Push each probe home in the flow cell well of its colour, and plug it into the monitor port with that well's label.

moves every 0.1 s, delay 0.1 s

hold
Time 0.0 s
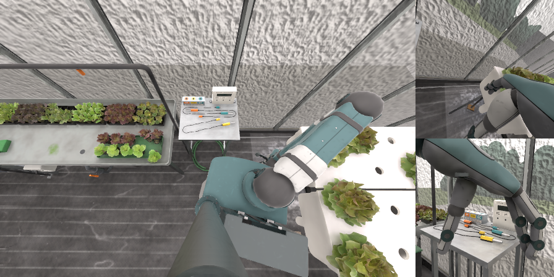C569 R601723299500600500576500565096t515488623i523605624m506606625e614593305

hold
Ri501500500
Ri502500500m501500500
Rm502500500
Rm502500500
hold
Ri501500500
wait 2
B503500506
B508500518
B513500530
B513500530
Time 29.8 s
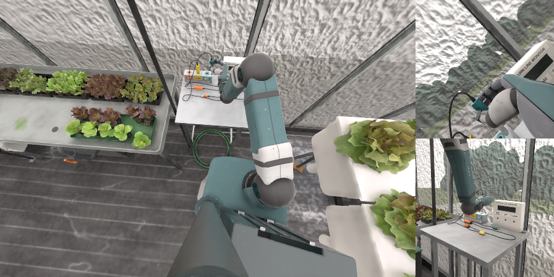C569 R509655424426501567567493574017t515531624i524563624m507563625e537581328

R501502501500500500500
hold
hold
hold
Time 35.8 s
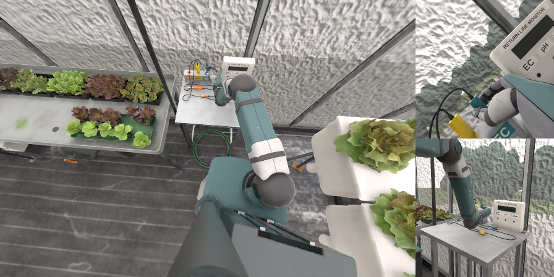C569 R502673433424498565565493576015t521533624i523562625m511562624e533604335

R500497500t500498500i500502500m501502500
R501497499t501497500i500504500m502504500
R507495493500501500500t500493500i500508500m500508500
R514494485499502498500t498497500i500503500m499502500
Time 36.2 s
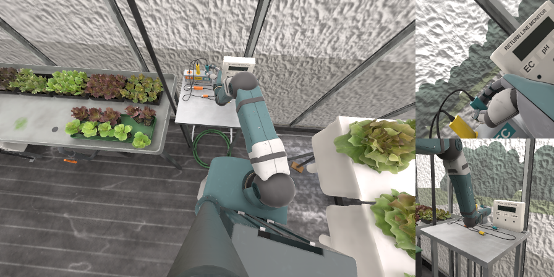C569 R503672432424500565565494576022t520529624i523566625m511565625e534601333

R514495476498502490500t497495500i500503500m499504500
R509495470496501482500t496497500i500502500m498503500
R499496471494498476500
R490498475494496472500t498498500i500502500m497502500
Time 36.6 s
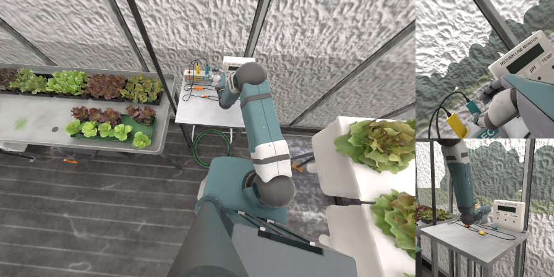C569 R508671421427517566564485575032t517523624i524570625m509570625e536590331

R486500478494494470500
R485501480494492471500t499498500i500501500m499502500
R486500484494491472500i500501500
R486500488494490472500i500502500
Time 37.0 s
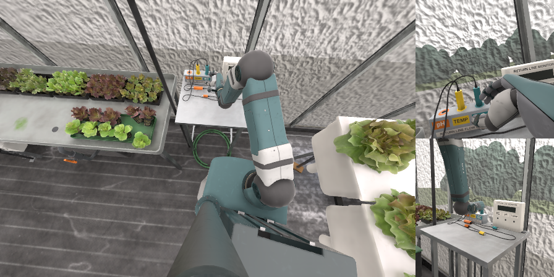C569 R503672411439557554543466584036t515521624i524572625m507573625e534574323

R486500494494489472500t500499500
R487501499495488472500t500498500m500501500
R488501504495487473500
R488501509495486473500i500501500m500502500
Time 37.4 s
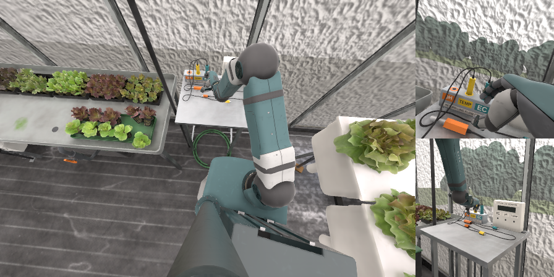C569 R499674409457580541515461591039t515520624i524574625m507573625e533568320

R488502511495485474500t500499500
R489502512495485475500t500499500i500501500
R490502511495486479500i500501500
R492501509496488483500
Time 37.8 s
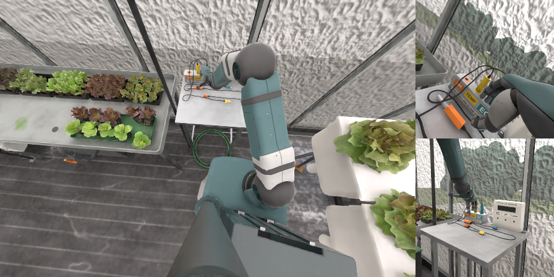C569 R495675413484595528480469593041t515519624i524575625m507575625e531567318

R494501506498491488500
R496500504499494492500
R498500502499497496500
hold
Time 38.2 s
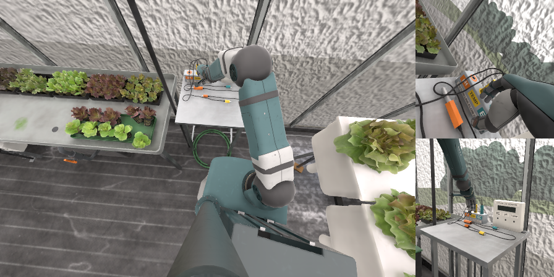C569 R493676416497597523464478590042t515519624i524575625m507575625e529569319

hold
R498506499500503503500i500499500
R496514498499506507500t500501500i500499500
R495520497497508510500t501508499i500496500m499497500
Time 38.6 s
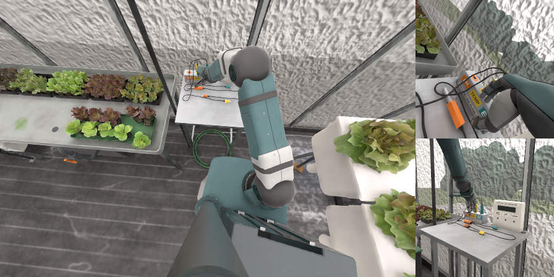C569 R492677415494597522467477592041t515519624i524575625m507575625e529570320

R494523497497509512500t500503500m500496500
R495526497497507510500t500508498i500496499m500496499
R496525498498505506500t499500500i500498500m500498500
R498520499t500507499i500496500m500497500
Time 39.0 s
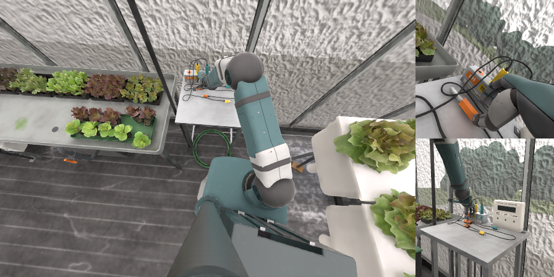C569 R489689414481596519482477596030t515526623i524570625m507571624e527578324

R500515499500501501500t501516496i499492498m499493498
R500510499t500503500i500498500m500498500
R500507500t500494502i500502501m500502501
Rt500491503m500502502
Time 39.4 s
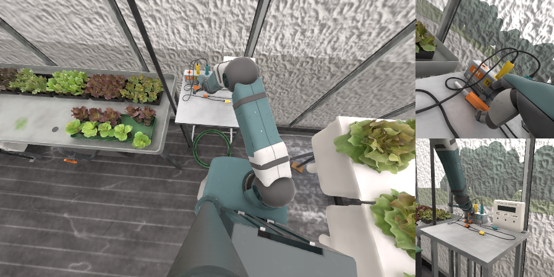C569 R489693414480596520483477596021t515532623i523567625m506567624e526581325

R500504499t500492502
Rt500500501i500494500m500495500
Rt500501501m500495500
Rt500499501i500499500m500495500
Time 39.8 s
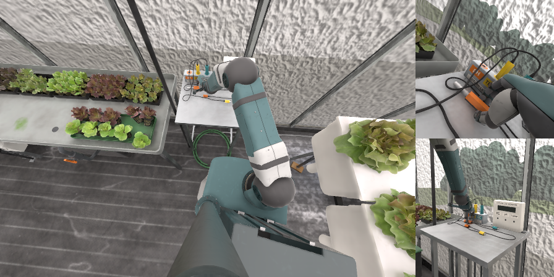C569 R489693414480596520483477596021t515531624i524567626m506566625e526582325

R500505499t500501500i500496499m500498499
Rt501513496i499490497m500493497
Rt502524491i498484495m499488494
Rt503527488i497483494m499486493
Rt503527489i497482494m499486494
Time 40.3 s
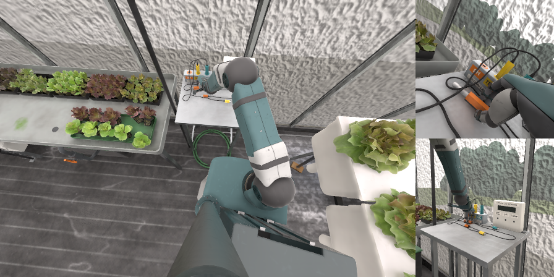C569 R489694414480596520483477596017t515533623i524565626m506564625e526582325

Rt503526489
hold
hold
R508502500499501500500t503522491i498484495m500488495
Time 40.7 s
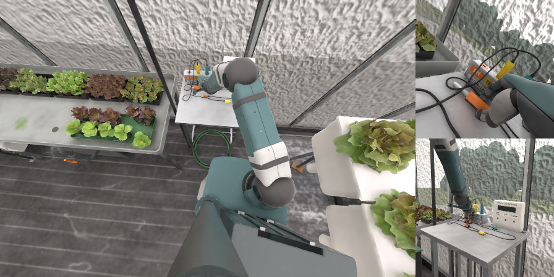C569 R489694414480596520483477596016t515534623i523565626m506564625e526582325

R516499500500502499500t502519493i499485496m500489496
R525490500502501497500t502518494i499486496
R529477500504499494500t501514496i499488497m500491497
R519463497508492489500t501510497i498491497m500493497
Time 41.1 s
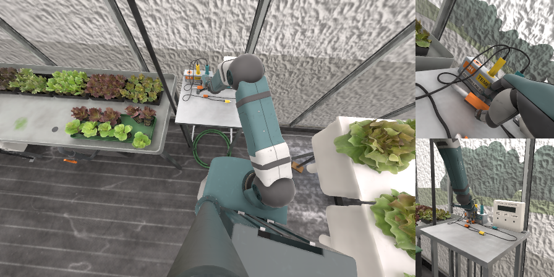C569 R497691414483596522484475596017t515533623i524565626m506564625e529579324

R505454494512486484500t502512496
R498453493513483481500t502514496
R495456494513483480500t503516495
R490463496514483481500t503517494i499491497m500493497
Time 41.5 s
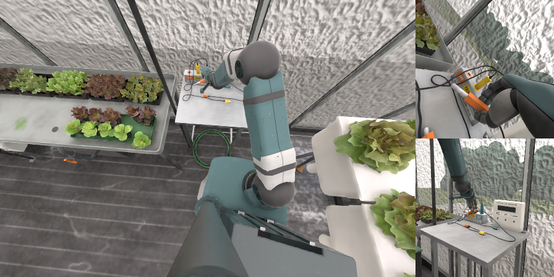C569 R500671412501593538458466584018t515531624i524564625m506564625e532565317

R485472498514483481500
R482480500514484481500
R479483501515484481500t502516495
R478486500516484481500
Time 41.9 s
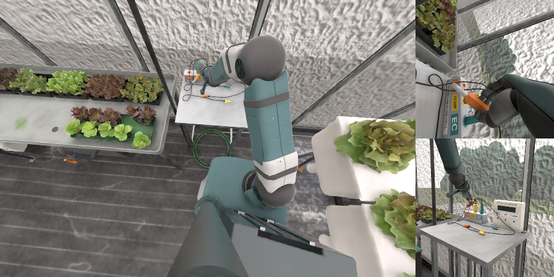C569 R494659412514580559429467562017t515532623i524564625m507564625e530559311

R478486500516485481500
R478486500516486480500
R478486500517486480500
R478486500517487481500
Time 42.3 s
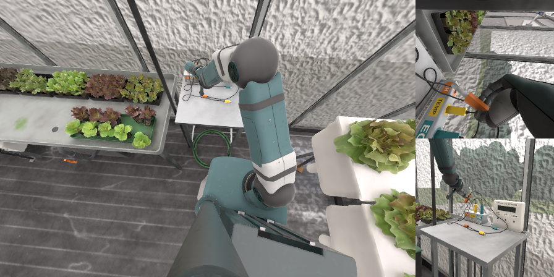C569 R483651413520554582408482534017t515532624i524564625m507564625e525559309

R477487500518488481500
R477488503519489480500
R477492509518491481500
R481504525512495488500
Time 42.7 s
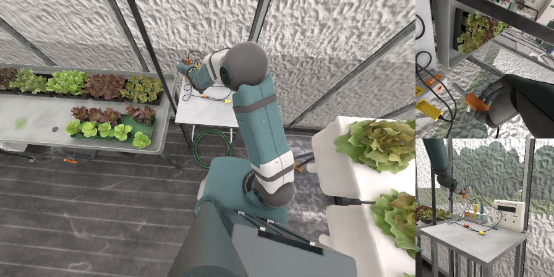C569 R473645416517523596401504516017t515532624i524564625m507564625e521562310

R486517539505499495500
R495524538502501498500
R503523528500502500500
R506517517500502500500
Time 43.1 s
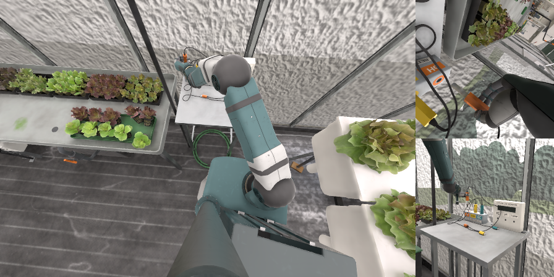C569 R470652430518517597402508517017t515532624i524564625m507564625e518574317

R506512510
R503507504
hold
R501500499500500501500t503516495
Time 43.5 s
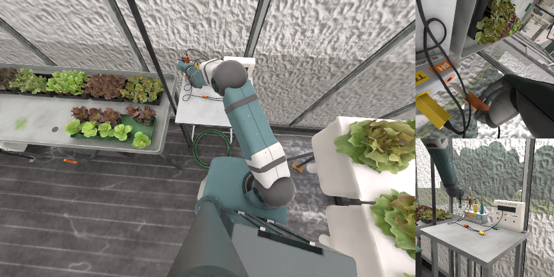C569 R472657434520517596402508519017t515532624i524564625m507564625e518581321

hold
hold
hold
R499501500
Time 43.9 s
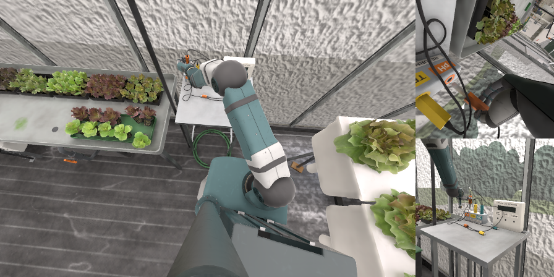C569 R472657434520517596402508519017t516532624i524565625m507564625e518581321

R498503500
R498505500
R499505500
R500505500
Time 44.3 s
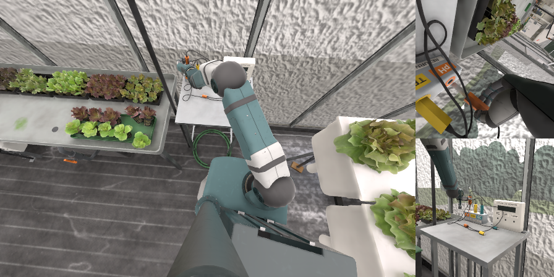C569 R472659434520518596402508519017t516532624i524565625m507564625e518582322

R500505500
R500505500
R500505499t501516495i498489497m499492497
R501505499
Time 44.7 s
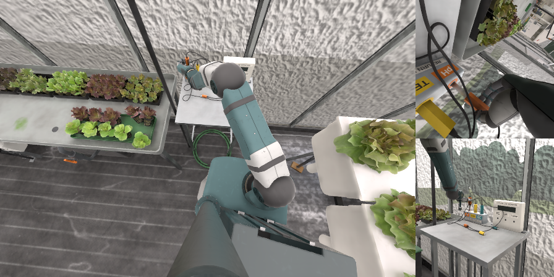C569 R471660434520517597402507519017t515532624i524564625m507564625e517583322

hold
R500504500499500499500
hold
hold
R501501500t503519493i499488496m500490496
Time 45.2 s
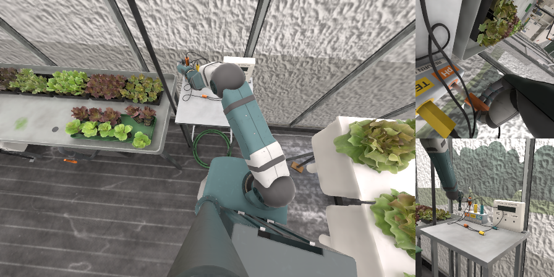C569 R471660434520517597402508518017t514532624i523564626m506564625e517584323

R501498499t503523492i498486496m500489496
R501496498t503523491
R501495498m499488495
Rt503523491i498486495
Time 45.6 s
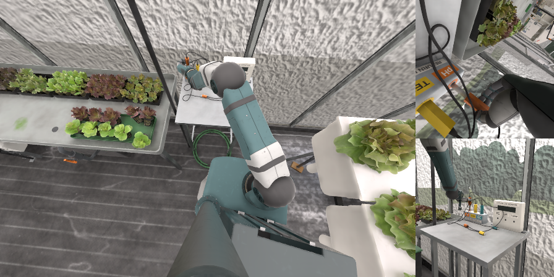C569 R472660433520518596402508518017t515532624i523564626m507563625e517582322

R500500500
R500503500
R501504500
R501505500
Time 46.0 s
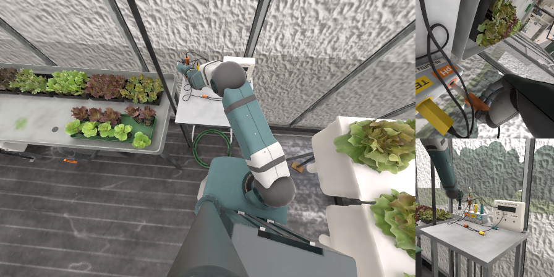C569 R472659433520518596402508518016t515533623i523564626m506564625e517582322

R500505500
hold
Rt503520493i499486496m499489496
Rt502516495i499489497m499491497
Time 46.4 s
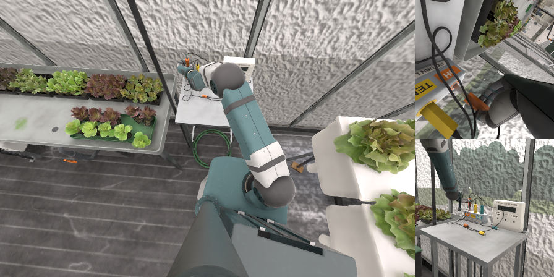C569 R472661433520518596402508518016t515533623i524564626m506564625e517583322

hold
Rt502520493i498486495m500489495
R500503500t503528489i497482494m500485493
R500507500t503529488
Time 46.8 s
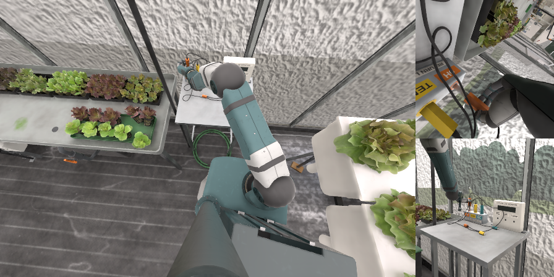C569 R472661433520518596402508518017t515532624i524564626m506563626e517583322

R501510499t504531486i497481493m498484492
R501512499t504535483i496479491m498482491
R500513500t505538480i496477490m498480490
R500516500t506540479i496476490m499479489
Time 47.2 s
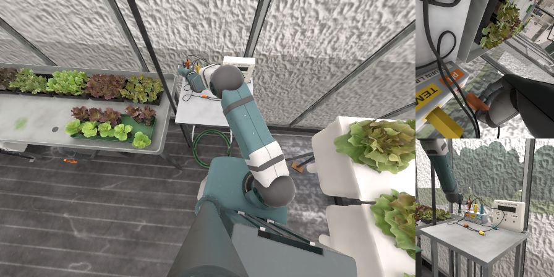C569 R472665433520517597402508518016t514533623i524564626m506563625e517586323

R500518500
R501520499i498476490
R501521500
R500518501
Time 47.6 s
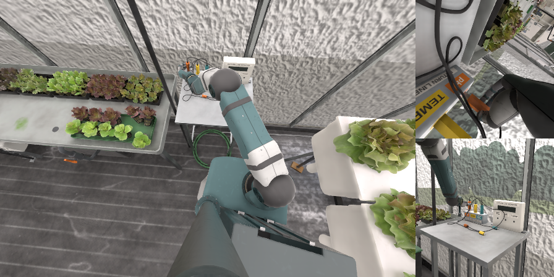C569 R471670434519517597402507518015t511533623i520563626m500562625e516591325

R501515499
R501514499
hold
hold
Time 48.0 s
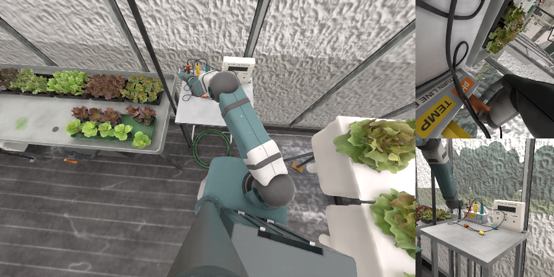C569 R471673434519516597402507518015t510533623i522563626m500562625e515594326

R501505500t510540480m505480490
R500498500t509530488i499483494m505485493
R500498500t505509497i500496498m504496497
R500498499t503493501i500506500m502506500
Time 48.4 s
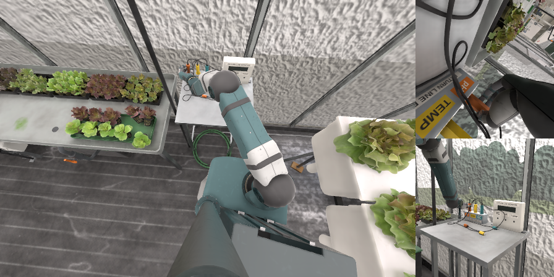C569 R471672433519517597402507518015t512532624i523563626m503562625e516592325

R499496491500499500500t502491501i500507500m502508500
R498493481499499501500t502491501i500505500
R503487468495500504500t501494500i500504500m501504500
R511485459490501507500t500495500i500504500m500504500
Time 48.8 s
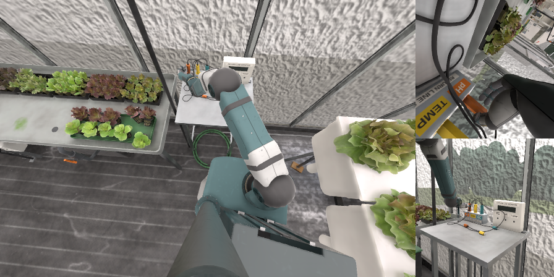C569 R471670427518520596402507517031t515524625i524570626m506570625e516583321

R522486458485505512500m500503500
R530488462481508515500t500496500i500504500m500504500
R533490466479511516500t500497500
R534492470479513517500t500495500i500505500m500505500
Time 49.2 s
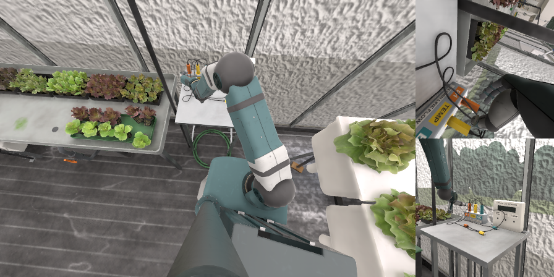C569 R479665411519541589403495523039t515520624i524574626m506574625e520569315

R535494480480514516500t500495500i500505500m500505500
R537497491481516515500t500495500i500505500m500505500
R538499499482518514500t500494500i500506500m500506500
R539500504483519514500t500495500
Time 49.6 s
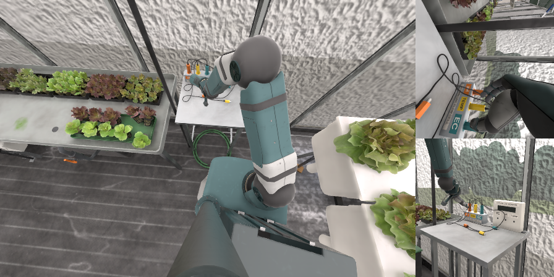C569 R493664401522570568413483546050t515515624i524580626m506580625e528557308

R539500505484519514500t500492500i500507500m500507500
R538500504484520513500t500495500i500504500m500505500
R538500503485520513500t500492500i500508500m500508500
R538501502486521513500i500505500
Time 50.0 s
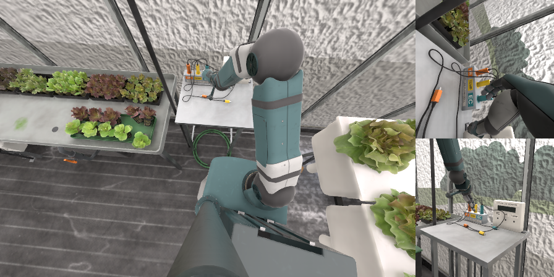C569 R512665401520590538438482576066t515506625i524587626m506588625e538553307

R538502501487521513500t500492500i500508500m500508500
R537501500487522513500t500494500
R537501499487522512500t500492500i500508500m500507500
R536502498488522511500t500494500m500506500
